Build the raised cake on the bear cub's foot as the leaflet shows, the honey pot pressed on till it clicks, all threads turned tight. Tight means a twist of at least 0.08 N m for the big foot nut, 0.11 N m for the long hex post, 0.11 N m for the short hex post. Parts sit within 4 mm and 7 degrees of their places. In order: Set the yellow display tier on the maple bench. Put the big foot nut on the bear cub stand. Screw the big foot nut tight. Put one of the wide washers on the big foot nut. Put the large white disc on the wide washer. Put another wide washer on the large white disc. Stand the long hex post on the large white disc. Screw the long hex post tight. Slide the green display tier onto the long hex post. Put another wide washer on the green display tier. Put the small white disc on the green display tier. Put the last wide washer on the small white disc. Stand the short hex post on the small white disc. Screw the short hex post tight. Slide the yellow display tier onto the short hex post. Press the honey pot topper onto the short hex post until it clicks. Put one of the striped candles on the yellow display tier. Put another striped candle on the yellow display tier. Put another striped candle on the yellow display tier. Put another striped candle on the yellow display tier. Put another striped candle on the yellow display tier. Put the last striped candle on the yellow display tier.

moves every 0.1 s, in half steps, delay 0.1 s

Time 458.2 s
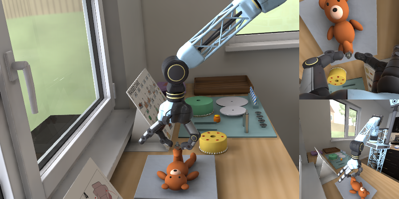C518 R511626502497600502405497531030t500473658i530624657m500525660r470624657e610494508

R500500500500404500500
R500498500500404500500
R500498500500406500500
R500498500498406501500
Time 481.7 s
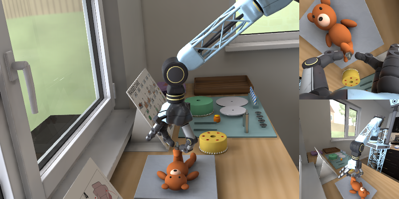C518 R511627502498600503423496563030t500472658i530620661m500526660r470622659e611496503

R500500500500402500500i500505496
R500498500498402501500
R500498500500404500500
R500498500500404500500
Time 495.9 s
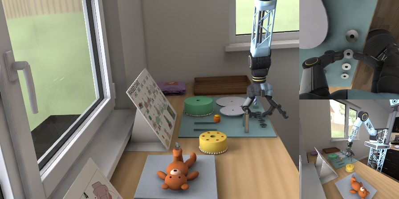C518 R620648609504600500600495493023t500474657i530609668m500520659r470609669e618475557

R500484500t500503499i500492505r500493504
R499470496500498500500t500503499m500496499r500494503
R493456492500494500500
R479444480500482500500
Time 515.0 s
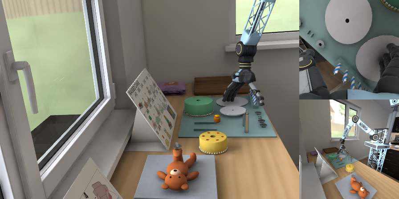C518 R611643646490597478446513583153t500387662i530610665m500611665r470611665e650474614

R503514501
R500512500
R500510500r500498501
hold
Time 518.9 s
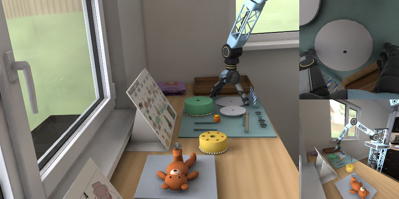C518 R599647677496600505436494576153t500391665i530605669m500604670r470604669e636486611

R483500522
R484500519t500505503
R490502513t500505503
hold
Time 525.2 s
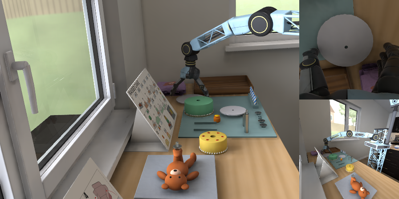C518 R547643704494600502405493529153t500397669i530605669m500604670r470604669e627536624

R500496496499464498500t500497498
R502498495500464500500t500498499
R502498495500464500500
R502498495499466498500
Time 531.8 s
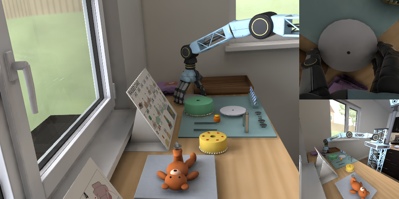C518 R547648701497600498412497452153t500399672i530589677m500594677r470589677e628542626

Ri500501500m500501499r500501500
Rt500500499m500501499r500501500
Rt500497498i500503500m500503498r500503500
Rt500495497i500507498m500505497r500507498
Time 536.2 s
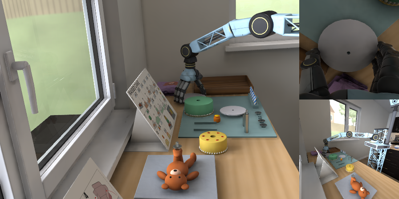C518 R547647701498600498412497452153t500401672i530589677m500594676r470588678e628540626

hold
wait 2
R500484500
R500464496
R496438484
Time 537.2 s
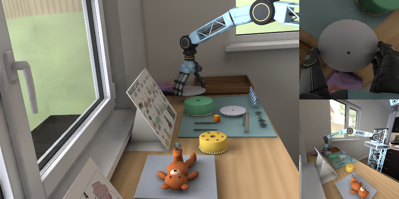C518 R546630693497600499412497453153t500401672i530589677m500594676r470588678e628517620

R483442406500502500500
R481448400499504498500
R481452400
R479460397499502498500
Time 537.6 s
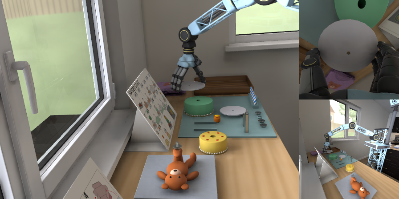C518 R543619673497600499411497455153t500401672i530589677m500594676r470588678e626498607

R478468393498502501500
R480476392497504499500
R480484392
R479490390499502498500
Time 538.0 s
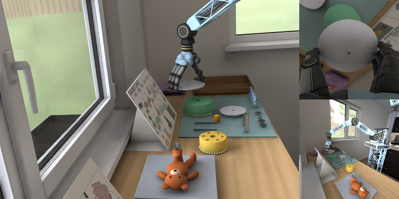C518 R538613652497600499410497457153t500401672i530589677m500594676r470588678e625486595

R478494388500502500500
R478498388500504500500
R478498388e485476433
R478500388499502498500
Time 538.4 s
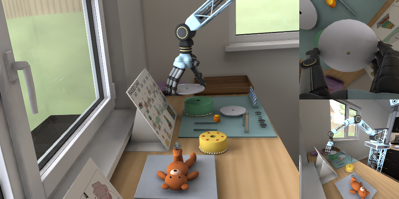C518 R534612629497600500409497459153t500401672i530589677m500594676r470588678e622480582

R478498388500502500500
R479498390500504500500
R481498389
R478498388497502499500
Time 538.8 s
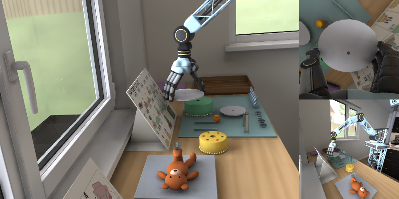C518 R530612606497600500408498461153t500401672i530589677m500594676r470588678e620476569

R478498388497502499500
R479498390500504500500
R478498388500504500500
R478498388
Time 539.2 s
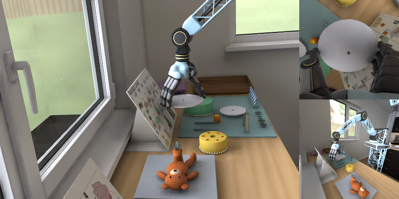C518 R526612583498600500407498463153t500401672i530589677m500594676r470588678e618475557

R479500390500502500500
R481500389500502500500e491504433
R480498388500504500500
R478498388
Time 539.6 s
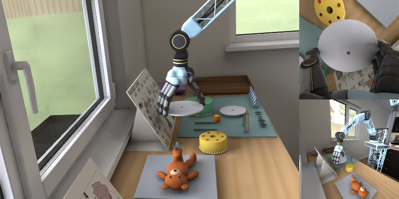C518 R522612559498600500406498465153t500401672i530589677m500594676r470588678e617476543

R479498390500502500500
R479498390498502501500
R479498390498504501500
R479498390
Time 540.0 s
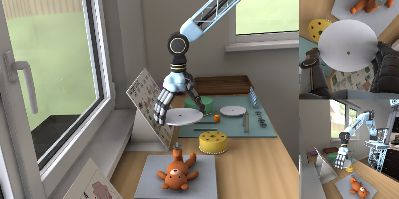C518 R517611536498600500406498467153t500401672i530589677m500594676r470588678e615478532

R479498390500502500500
R480498392500502500500
R480498398
R485506418500502500500
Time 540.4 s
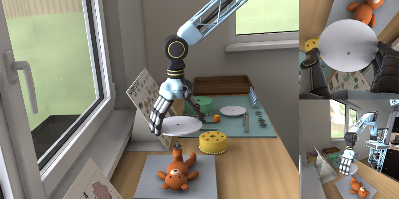C518 R513611514498600500405498469153t500401672i530589677m500594676r470588678e614483520

R489512438
R494520464
R497526482
R498518494t500514507i500491503m500494503
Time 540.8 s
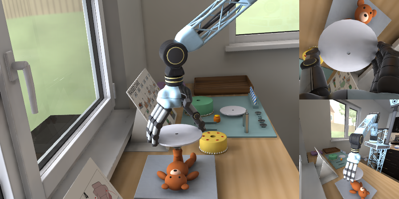C518 R511615502498600501405499470153t500401672i530589677m500594676r470588678e612488515

hold
hold
hold
R501500502500502500500
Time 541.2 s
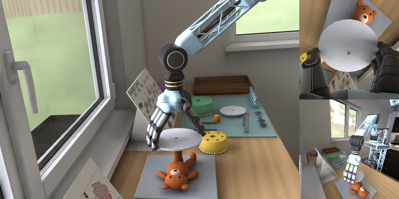C518 R511616502498600500405498470153t500401673i530589677m500594677r470588678e612488515

hold
hold
R500504500
R500512500502500499500
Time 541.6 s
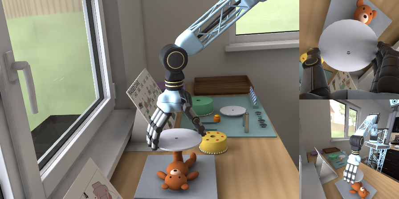C518 R511616502498600500404498471153t500401673i530589677m500594677r470588678e611489515

R502514499e497510486
R502512499
R502510499
R501514502
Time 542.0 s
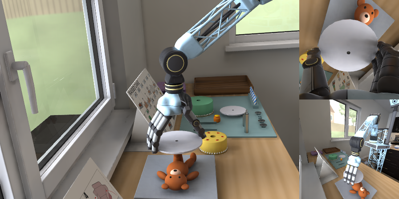C518 R511619502498600501404499471153t500401673i530589677m500594677r470588678e611490513

R500516500
R500512500
hold
R501502502
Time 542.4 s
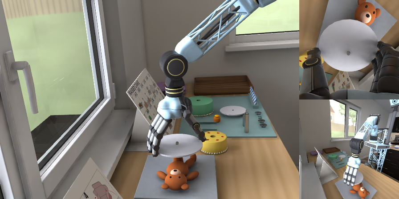C518 R511622502498600501404499471153t500401673i530589677m500594677r470588678e610492513

hold
hold
Rt500510504i500493502m500496501r500495501
Rt500503502i500498501m500499501r500498501
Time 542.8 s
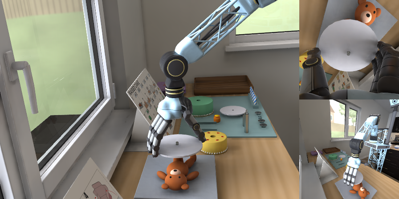C518 R511622502498600501404499471153t500401673i530589677m500594677r470588678e610492513

Rt500499500i500501500m500501500r500501500
Rm500501500
Rt500500499i500501500m500501499r500501500
Rt500500499i500501500m500501499r500501500
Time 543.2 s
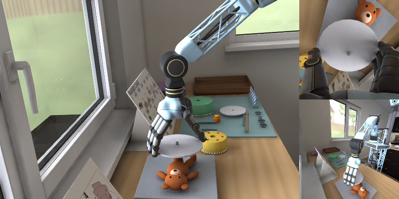C518 R511622502498600501404499471153t500399672i530590677m500595676r470590678e610492513

Rt500497498i500503500m500503498r500503500
Rt500494495i500508496m500506496r500508496
Rt500493495i500511494m500508495r500510494
Rt500493495i500511493m500509494r500511493
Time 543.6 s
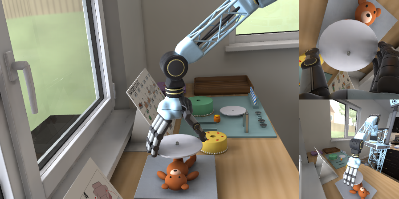C518 R511622502498600501404499471153t500397670i530595675m500599674r470595676e610492513

Rt500496497m500505496r500508494
Rt500499499m500502498
hold
hold
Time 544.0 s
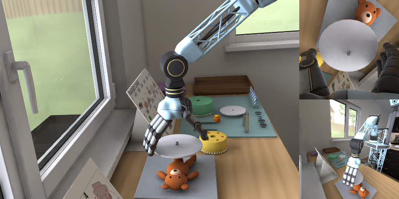C518 R511622502498600501404499471153t500393667i530604670m500605669r470604669e610492513

R500498500
R500486500
R500472500
R502462499
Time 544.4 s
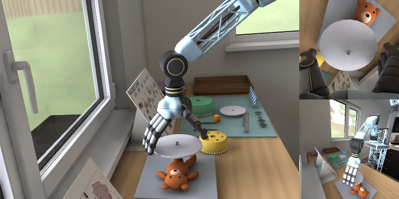C518 R511620502498600501404499471153t500393667i530605670m500605669r470604669e611490513

R500464500
R500478500
R501492502
hold
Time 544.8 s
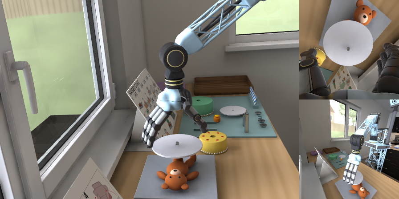C518 R511615502498600501404499471153t500393667i530605670m500605669r470604669e612488514

hold
Rm500499500
Rt500503502i500503498m500497502r500503499
Rt500507505i500508495m500493505r500509496
Rt500511507i500515491m500489507r500514493
Rt500512507i500517489m500488507r500516490
Rt500509506
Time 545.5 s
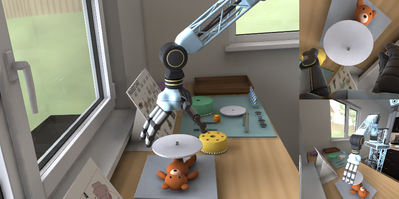C518 R511615502498600501404499471153t500400671i530615663m500597674r470616663e612488514

Rr500506495
hold
Ri500501499
R503498501500502500500t500504500m500497500
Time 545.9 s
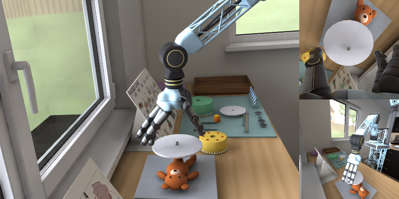C518 R511615502498600501404499471153t500406676i530624657m500591678r470624657e612488514

R513492510500510500500t500507500m500494500
R523484521500522500500t500509500m500491501
R533482530500532500500t500509499m500490500
R538486532500536500500t500510499m500489500
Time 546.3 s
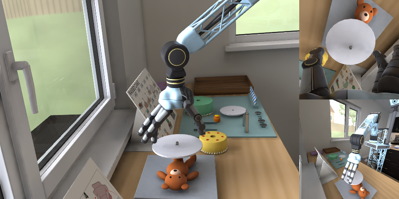C518 R514613505498600501402499481146t500414676i530624657m500583678r470624657e615483514

R541494534500538500500t500509500m500489500
R542498535500540500500t500508500m500489500
R542500535500540500500t500507500m500489500
R542500535500538500500t500506500m500489500
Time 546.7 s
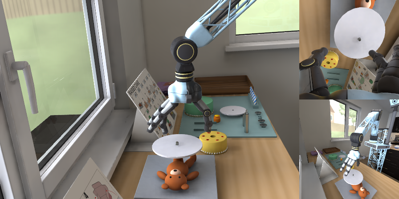C518 R523612512498600502400498509122t500425676i530624657m500569678r470624657e620476514

R540500536500538500500t500507500m500489500
R540500536499538498500t500508500m500489500
R542500535499538498500t500508500m500488500
R542500535500538500500t500509499m500488499
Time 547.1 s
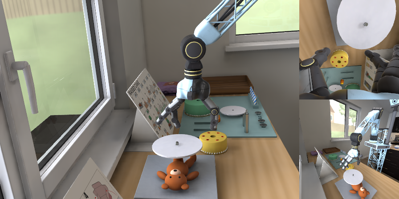C518 R531612519499600502407498536101t500432676i530624657m500556678r470624657e624471514

R542500535500538500500t500509500m500488494
R540500536500540500500t500509500m500488489
R539502534500540500500t500509500m500489485e515486488
R541502534500538500500t500510500m500490488
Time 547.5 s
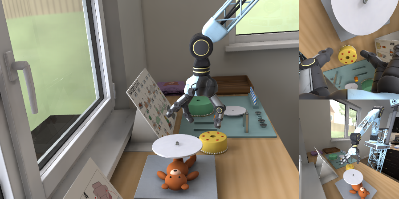C518 R539612527499600502421498561076t500441676i530624657m500540670r470624657e627467513

R541500534500538500500t500509499m500497493
R542500537502538499500t500510494m500497497
R542500535501538497500t500511489
R541500534499538498500t500511484
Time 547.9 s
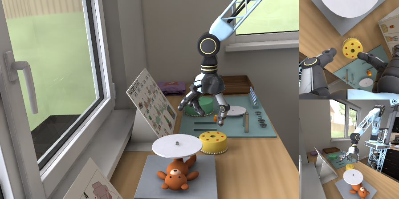C518 R548612534499600503441497581057t500453673i530624657m500533661r470624657e631463512

R540500536500538500500t500510487
R540502538500538500500t500506496i500500501m500497499
R541502534500540500500t500499505i500497503m500493498r500496504
R542502535502540499500t500496502i500500501m500499500r500501500
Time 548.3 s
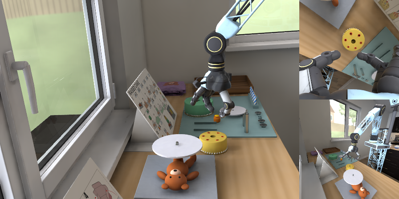C518 R556613541500600502466498594043t500465660i530625656m500531660r470624657e633461513

R542500535502538499500t500501497m500502501
R542500535500538500500t500504495
R540500536500538500500t500502498i500499501m500498499r500499500
R540500536502538499500t500499499i500500499m500501500r500501499
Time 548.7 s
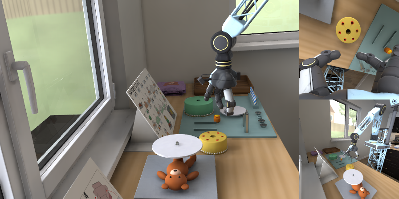C518 R564613549500600503494497600043t500465659i530624657m500531660r470624658e636458513

R541502534501538497500m500500499
R541502533500538500500t500501499i500499501m500497499r500502498
R540500536500540500500t500504498i500496504m500493497r500498502
R542500537500540500500t500506498i500493506m500490497r500493505e504498494
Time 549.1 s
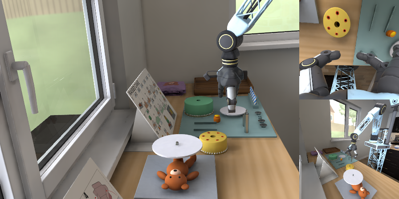C518 R573613556501600503522497598042t500464658i530624657m500529659r470621660e637457513

R542500535502538499500t500501500i500501499m500504502r500505496e502500495
R540502536502538499500m500507503e502498499
R540500536500538500500r500507494e503498501
R542502535499538498500e501500502
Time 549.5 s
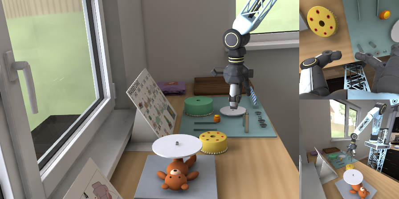C518 R581613564502600503549497587040t500467658i530623658m500530660r470623658e638456513

R541502534501538497500m500501500r500502498
R540500536502538499500
R542500535500540500500
R542502535500540500500
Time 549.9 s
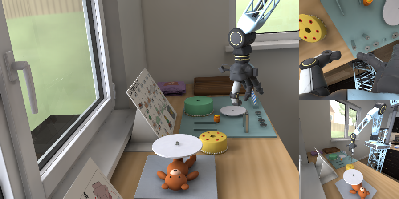C518 R590613571503600503571496570042t500466658i530624657m500531660r470623659e638456514

R542504535499538498500
R540504536501538497500
R540504538502538499500
R542506535502538499500
